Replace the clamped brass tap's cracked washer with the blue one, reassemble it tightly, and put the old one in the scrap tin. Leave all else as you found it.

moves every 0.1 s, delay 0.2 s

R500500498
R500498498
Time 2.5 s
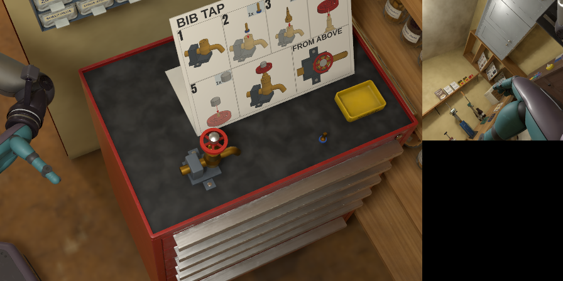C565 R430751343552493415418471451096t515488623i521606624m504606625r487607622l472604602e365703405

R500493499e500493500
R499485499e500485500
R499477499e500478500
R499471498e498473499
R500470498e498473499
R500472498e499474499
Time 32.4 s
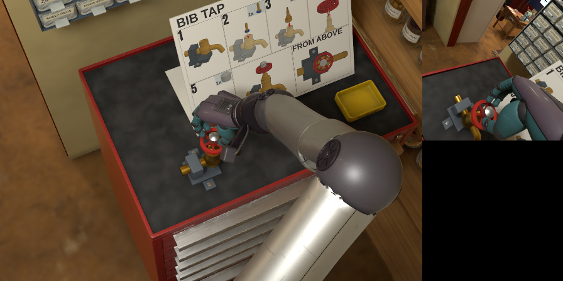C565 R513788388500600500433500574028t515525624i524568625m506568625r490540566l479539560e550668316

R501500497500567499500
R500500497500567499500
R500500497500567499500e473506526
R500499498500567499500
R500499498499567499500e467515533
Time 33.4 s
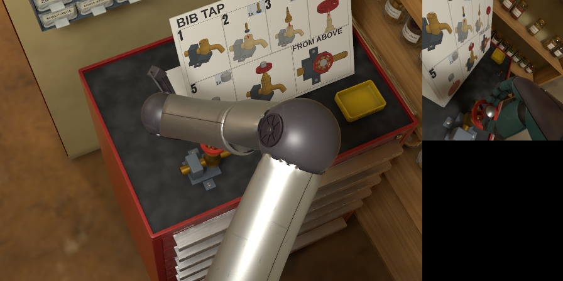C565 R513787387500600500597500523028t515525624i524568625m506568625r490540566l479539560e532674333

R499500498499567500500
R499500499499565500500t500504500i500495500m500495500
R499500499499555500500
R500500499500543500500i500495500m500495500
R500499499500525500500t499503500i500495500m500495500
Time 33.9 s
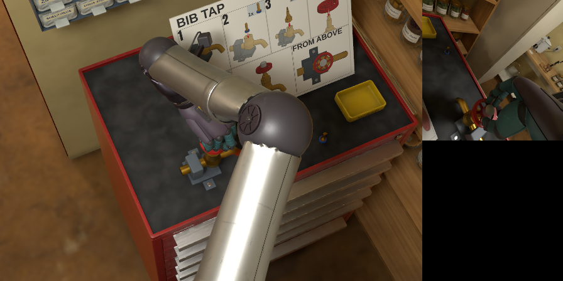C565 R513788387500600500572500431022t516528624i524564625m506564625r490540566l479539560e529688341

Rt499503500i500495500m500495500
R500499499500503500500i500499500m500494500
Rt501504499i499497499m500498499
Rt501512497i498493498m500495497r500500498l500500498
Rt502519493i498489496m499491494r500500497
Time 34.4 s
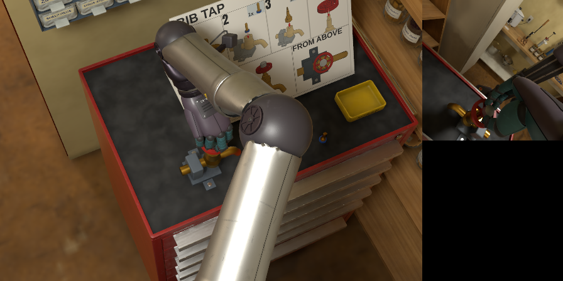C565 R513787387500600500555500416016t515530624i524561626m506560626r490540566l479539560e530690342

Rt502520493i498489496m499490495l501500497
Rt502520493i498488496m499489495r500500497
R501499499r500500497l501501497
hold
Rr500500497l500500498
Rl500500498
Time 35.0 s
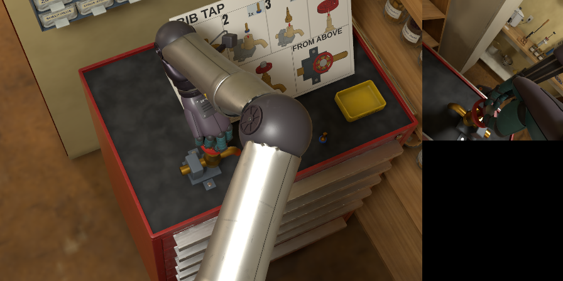C565 R513788387500600500555500416013t515531624i524560626m506560625r490540561l479540555e530691342

hold
Rr500501498l500501498
R500499499500494500500
R500499499500483500500
R500499499500467500500t503520493m500490496r500501498l500501499
R500499499500451500500
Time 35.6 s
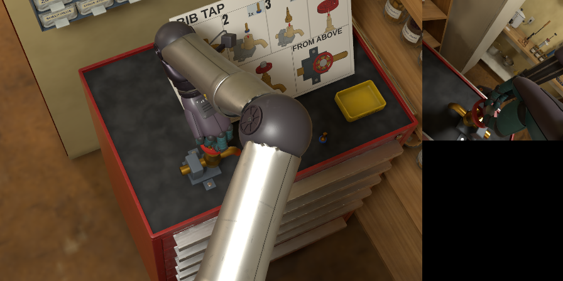C565 R513788387500600500561500421013t515531624i524560626m506560625r490541558l479541552e529690342

R500499500500440500500
R500499500500435500500r499502499
R500499500500433500500
R500499500500433500500
R500499499501433500500e520473473
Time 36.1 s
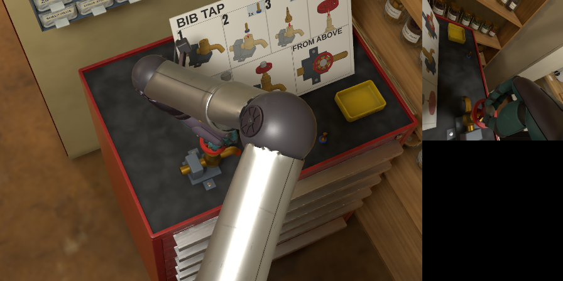C565 R513788387500600500600500497013t515531624i524559626m506560625r490543556l478541551e530678336

R500499499501434500500
R500499499501434500500
R500499499500434500500e531484468
R500499499500433500500
R500499499501433500500
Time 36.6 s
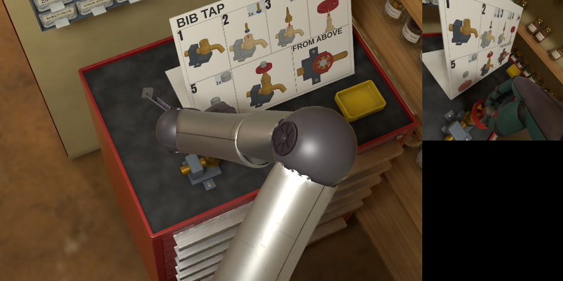C565 R513788387500600499554500584013t515531624i524559625m506559625r490543556l478541551e541668323

R500499499501433500500
R499499499501434501500
R500499500500434501500
R500499500500433501500e503510509
R500499499500433500500
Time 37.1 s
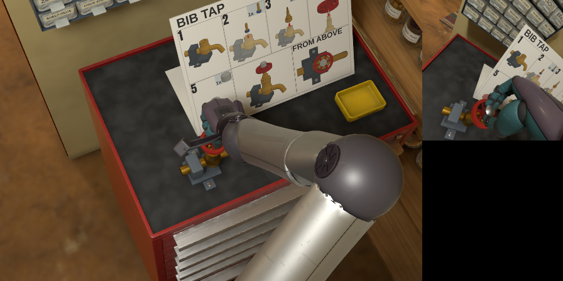C565 R513788387501600500455500589013t515531624i524559625m506559625r490543556l478541551e549666315

R500500499500434501500
R500500499500434501500
R500500499499434500500
R500500499499433500500
R500500499499434500500
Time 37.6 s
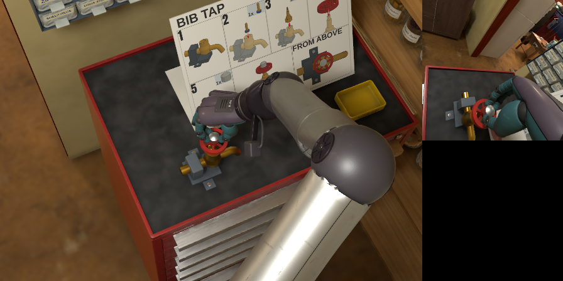C565 R513788387500600501400500506013t516531624i524559625m506559625r490543556l478541551e549676325

R500500500499440500500t501521493
R500499500500451500500
R500499500500466500500
R500500500500482500500
Rt500511497i499495498m500495498
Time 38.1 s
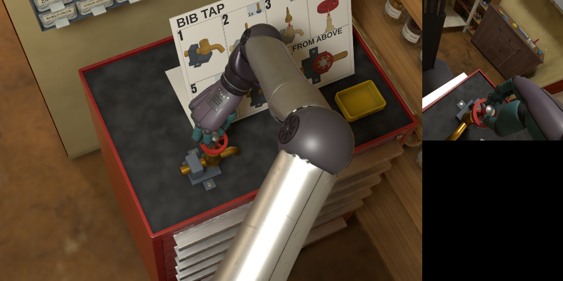C565 R513787387499600500430500429013t516531624i524559626m506560625r490543556l478541551e541688336

R500499499t500499500i500499500m500499500
R500499499500501499500t500497500i500502500m500502500
Rt500496500i500504500m500504500
Rt500494500i500508499m500508499r500499502l500499502
Rt500496500i499508499m500508499r501496503l500499504
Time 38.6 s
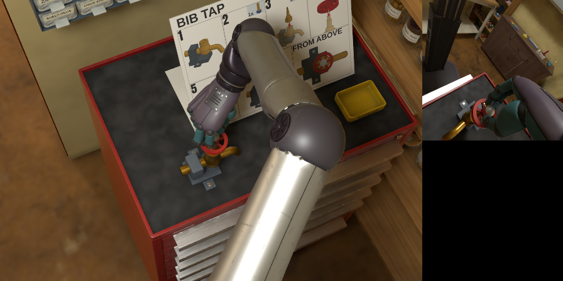C565 R513787387500600500433500425019t516528624i524562626m506562626r490543556l478541551e540688337

Rt500499500i499504500m500504500r500499505l500499503
Ri500501500r500499503l501499505
Rr500501505
Ri500499500m500499500r500499505l501499504
Rr500499505
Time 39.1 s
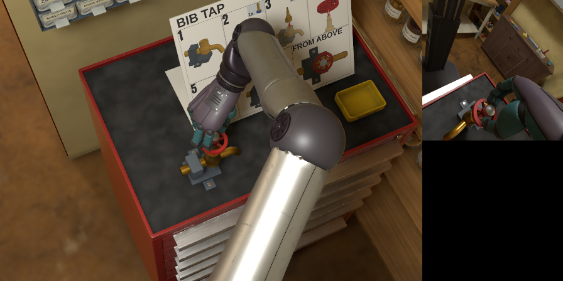C565 R513787387500600500433500426028t516526624i524568625m506569625r490541561l478540557e540688337

R499499498r500500502
Rt499500500r500500501l500500501
hold
hold
R500500499500511500500
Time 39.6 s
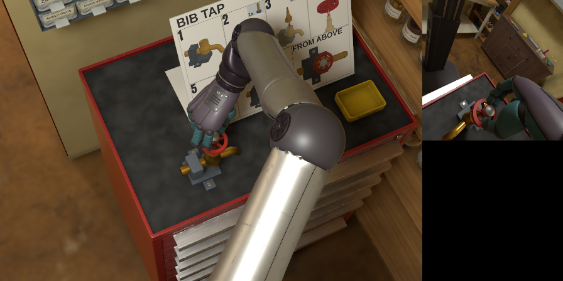C565 R513787387500600500433500426027t515526624i524568625m506568625r490540566l479539560e540688337

R500500499500525500500
R500499499500542500500e517483482
R500499498500555501500
R500498499501563501500
R500499499501567501500
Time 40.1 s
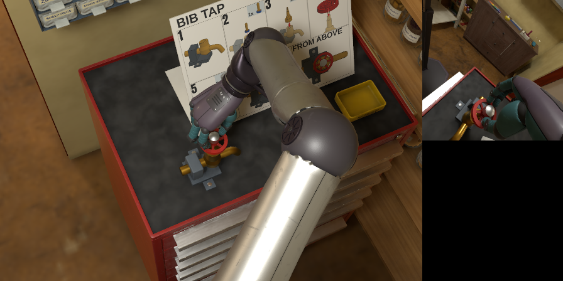C565 R513788387501600500408500461027t515526624i524568625m506568625r490540566l478539560e545683332

R501499499501568500500
R500499499500568500500
R500499499500567500500
R500499499501567500500
R501499498501567500500
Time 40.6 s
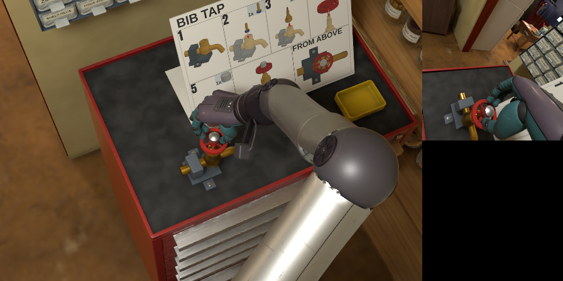C565 R513788388500600499419500559027t515526624i524568625m506568625r490540566l478539560e550669318

R501499497501567500500e500495494
R501499497500567500500e495501505
R500499497500567499500
R499500497500567499500e475506526
R499500498500567499500
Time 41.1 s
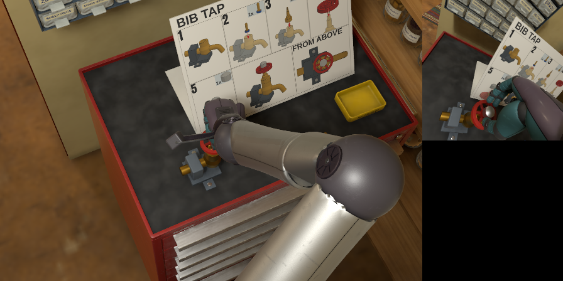C565 R513787388499600500500500600027t515526624i523568625m506568625r490540566l478539560e549666315

R499500498500567499500
R499499498499567499500e469519533
R498499497499567499500
R498499498499567500500
R498499498499567500500
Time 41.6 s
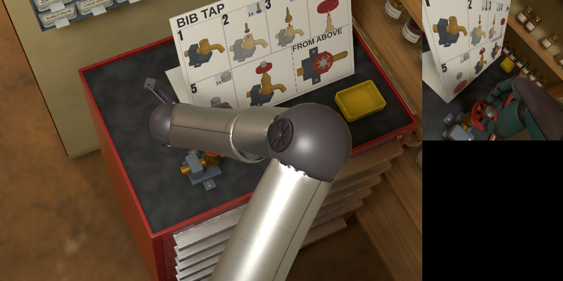C565 R514787387499600501591500542027t515526624i523568625m506568625r490540566l478539560e535673330

R499500498499567500500
R499500499499567500500
R499500499499565500500t500504500i500495500m500495500
R498499499499555500500
R499499499499542500500t500504500i500495500m500495500
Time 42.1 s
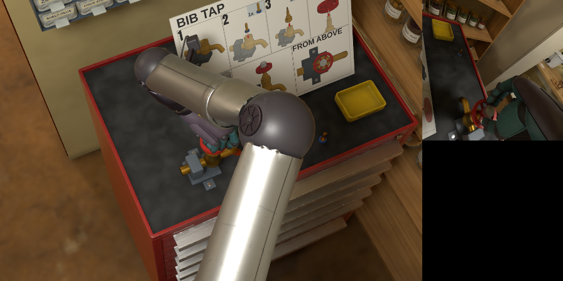C565 R513787387500600501582500443026t515526624i524567625m506567625r490540566l478539560e529685340

R500499499500525500500t500504500i500495500m500495500
Ri500499500m500495500
R500500499t500499500i500501500m500494500
Rt501507498i499496498m500497498l500500499
Rt502515496i499492498m499495497r500500497l501500497
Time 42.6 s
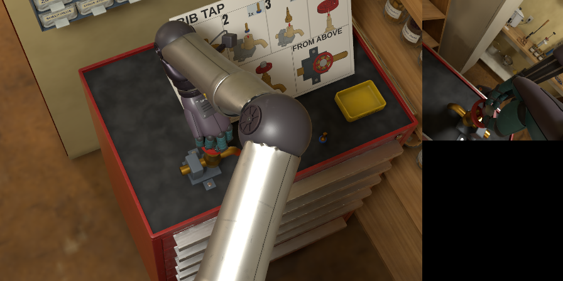C565 R513787387500600500555500416017t514529624i524563626m507560626r490540566l478539560e529690342

Rt502512497i499493498m499496497
Rt502513496i499493498m499495497r500500497
R501499499t502513496m500494497r500500497l501500497
Rt502514496i499491498
R502499500m500494498r500500497
Rt502515496r500500497l500500498
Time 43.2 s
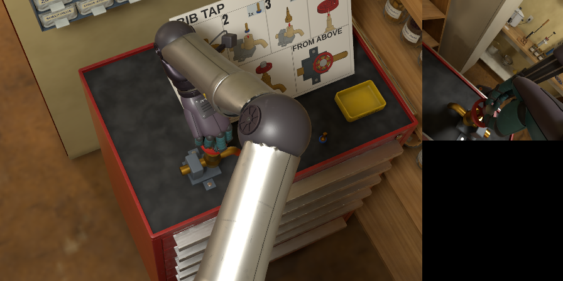C565 R513788387500600500555500416014t514532624i524561625m506559625r490540561l479539555e529690342

Rt502516495i498491497m500493497l500500498
Rt503518494i498490496m500492496r500501497
R501499499t503520493i498489496m500491496l500501498
R501499499500494500500
R501499499500484500500r499501499
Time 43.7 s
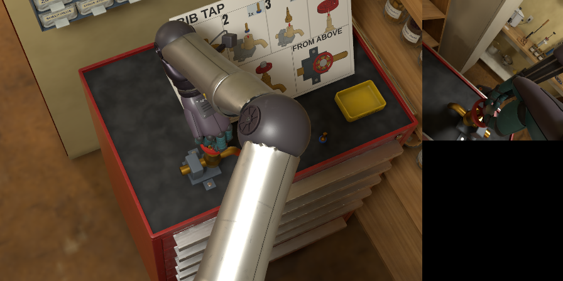C565 R513788387500600500555500416013t514532624i524560625m506560625r491540558l479539553e529690342

R501499499500469500500l500501499
R501499499500454500500
R501499500500444500500r500502499l500501500e502477488
R501499500500439500500
R501499500501438500500
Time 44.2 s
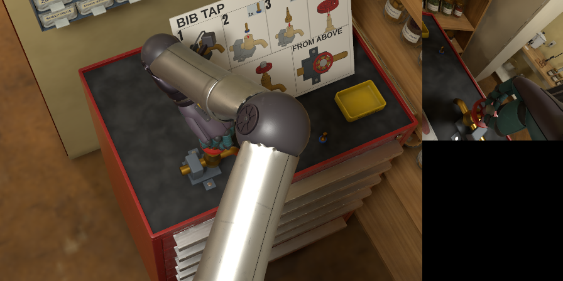C565 R513788387500600500589500454013t514532624i525560625m506559625r490542556l478541551e529684340

R501499500501437500500
R501499500500437500500
R501499500500438500500e522476474
R501499500500438500500t505520493i497490496
R500499500501438500500
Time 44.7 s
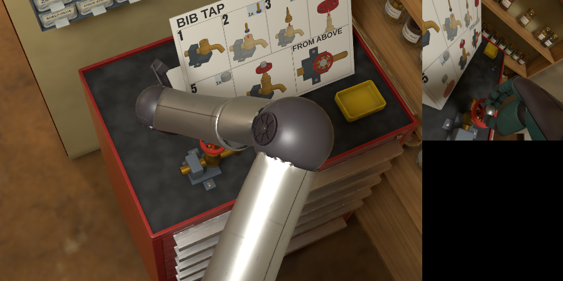C565 R513788387500600499588500547012t513532624i524559625m506559625r490543556l478541551e535672330

R500499500501437500500e531486469
R500499500500437501500
R499499500500438501500
R499499500500438501500
R499499499501438501500
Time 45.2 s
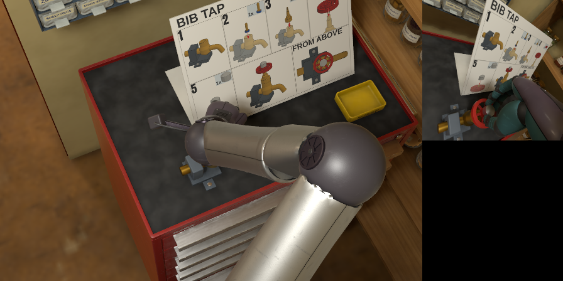C565 R514788387500600499511501599013t515531624i523560625m506558625r490543556l478541551e547666318

R499499499501438501500
R499499499501438501500m500493497e501508508
R499499499500438500500
R499499499500437500500
R499499499499438500500
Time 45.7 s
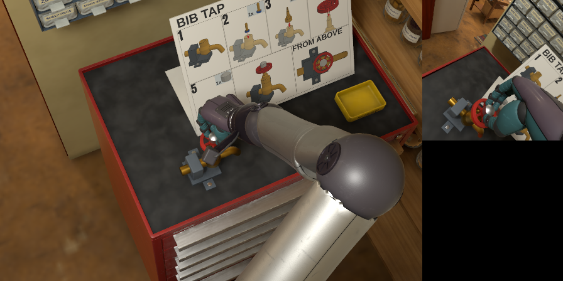C565 R513788388500600500425500566013t515531624i523560625m506558625r490543556l478541551e549667318

R499499499499438500500
R500499498499438500500
R500499498499438500500
R500499498499438500500t501520493m500493497
R500499499499444500500
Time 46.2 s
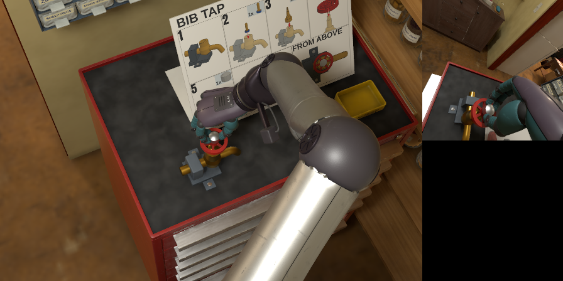C565 R513787387500600501403500474013t516532624i523561625m506559625r490543556l478541551e546680330

R500499499499454500500
R500499499499469500500
R500498498500484500500
R500498498
R500496499
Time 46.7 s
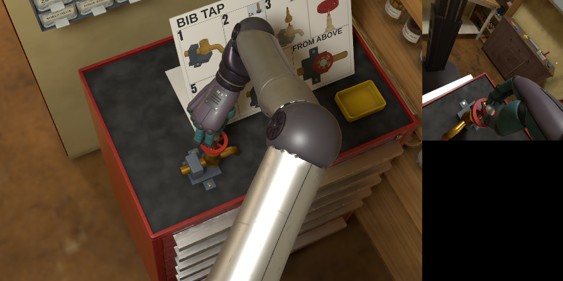C565 R513787387500600500438500422013t514532624i523561625m506559625r490543556l478541551e538688338

hold
R500497499
hold
hold
hold
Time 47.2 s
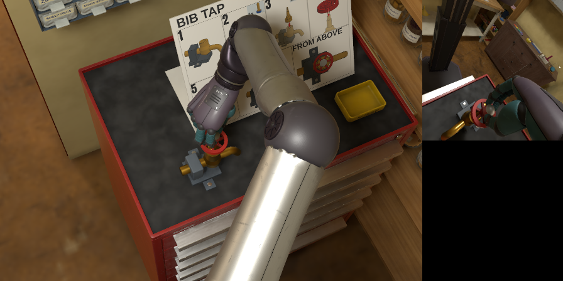C565 R513786387500600500439500421013t514532624i523561625m506559625r490543556l478541551e538688338

R500496499
R500493499
R502488498500504500500
R504486497500509500500
R509487496500519500500
R514491495500530500500
R521499494500542500500
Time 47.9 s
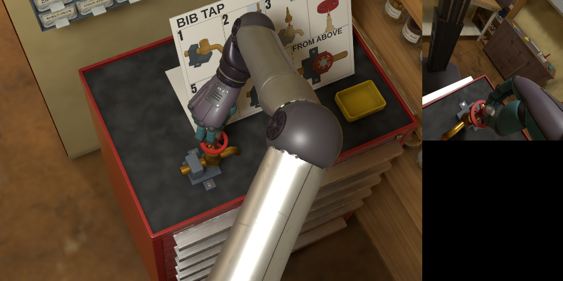C565 R514782387500600500433500426013t514532624i523561625m506559625r490543556l478541551e540684335

R525506493500551500500
R525513493500557500500
R523517493500560500500
R520521494501561500500
R518524495501561500500e517488474
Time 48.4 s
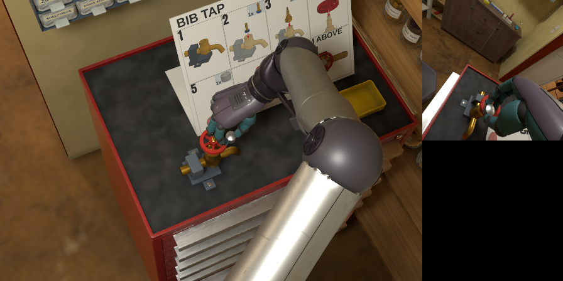C565 R524784385500600500401500487013t514532624i523561625m506559625r490543556l478541551e552676323

R515527495501560500500e516493478
R513528496501560500500
R511529496501560500500
R510531495500560500500
R509531495500560500500
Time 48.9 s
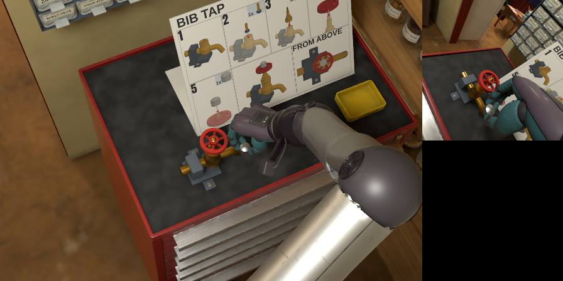C565 R530794384500600500424500565013t514532624i523561625m506559625r490543556l478541551e558673314

R507530495500560499500
R507529496500559499500
R505529498501555499500e517568509
R503529498501546499500e504559517
R502528499501535499500
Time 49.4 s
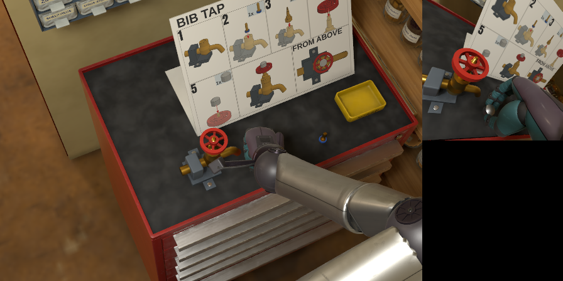C565 R535810382499600499516501599013t514532624i523561625m506559625r490543556l478541551e578701307

R501524499501522499500
R500520499500512499500
R499513499
R499507499t502515495i499491497m500494497
Rt501505499i500497499m500498499
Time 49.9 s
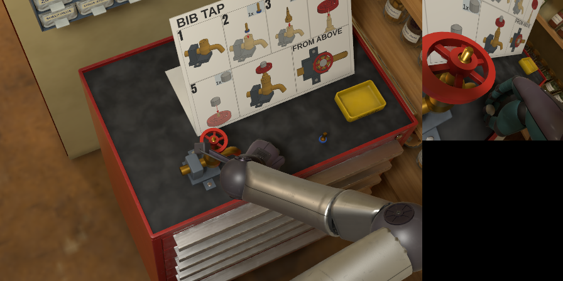C565 R536821382500600500555500583013t514532624i523561625m506559625r490543556l478541551e577716313

R500500499501499500500t500499500i500501500m500501500
Rt500497500i499503500m500503500
Rt500495500i499505500m500505500
Rt500493500i499507500m500510500r500498504l500499501
Rt501495500i500506500m500507500r500499504l501498505
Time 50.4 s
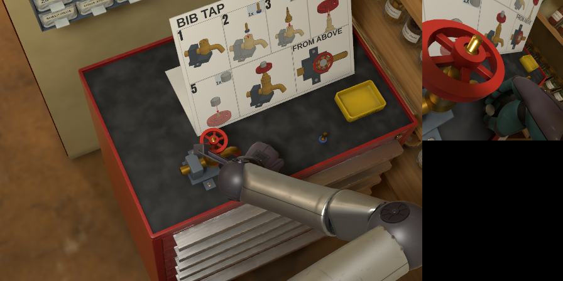C565 R536822382500600500555500584018t514530624i524563625m506562625r490543556l478541551e577716313

Rt501498500i500503500r500498507l500499504
Rl500499503
Rr500500503l500500502
Rr500500502
R499499499r500500502l501500502
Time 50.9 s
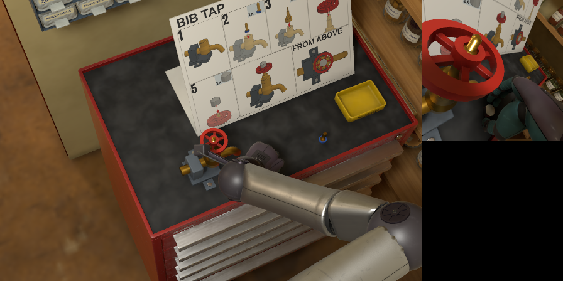C565 R536822382500600500555500584030t515525624i523569625m506569625r490541563l478539556e577716313

hold
Rr500500502l500500502
Rl500500502
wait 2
R499496498t500487500i500512500m500512500
R499490498t500480500i500519500m500519500
R497481497m500517500e501486497
R493472496500501500500e500482497
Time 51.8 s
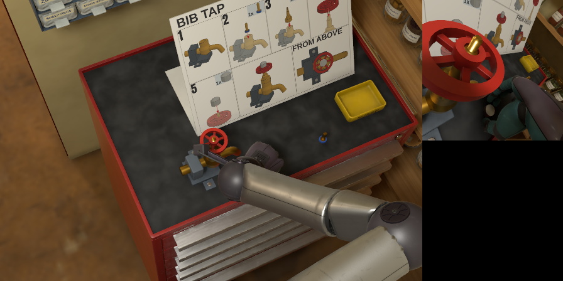C565 R536822382500600500555500584041t515519624i523575626m506575625r490541566l479539559e577715313

R485461495500503500500e497476499
R478453495500504500500e492471503
R471448499499505500500e487469509
R466447504499506500500e483470514
R465449510500506500500e480475517
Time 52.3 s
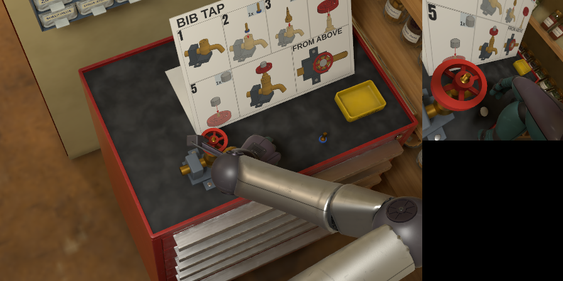C565 R530806381500600501558500582069t515505624i523588625m506588625r490541566l479539559e575704313

R465455514500506500500e477480520
R471468514500505500500
R477483511500504500500
R486500506
R493511503500501500500
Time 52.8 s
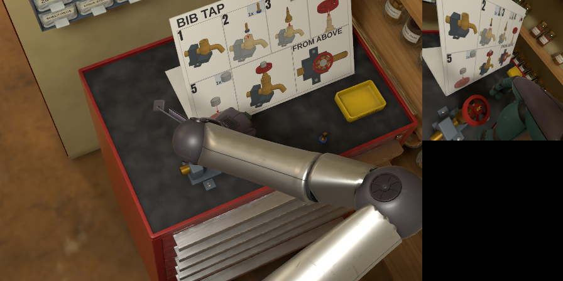C565 R516787386500600500565500576069t515505624i523588625m506588625r490541566l479539559e566696321

R498514500
R499511499t500507500i500495500m500495500
R500506499
R500502499500499500500i500495500m500495500
R500500499t500505500i500495500m500495500
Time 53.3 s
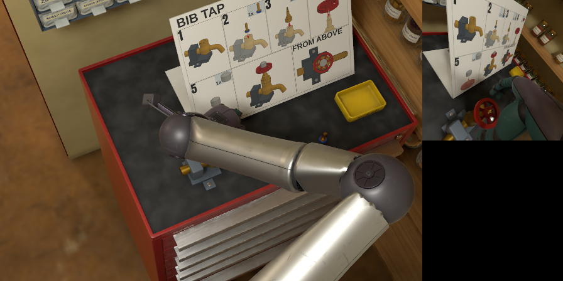C565 R513791387500600500566500575063t515508624i523586625m506586625r490541566l479539559e564699324

R500499499500500500500t500505500i500495500m500495500
Rt500500501i500495500m500495500
R500499499500500500500t500499500i501500500m500495500
Rt501508500i500497500m500497500r500500499
Rt501518497i500493499m500495498r500500497l500500497
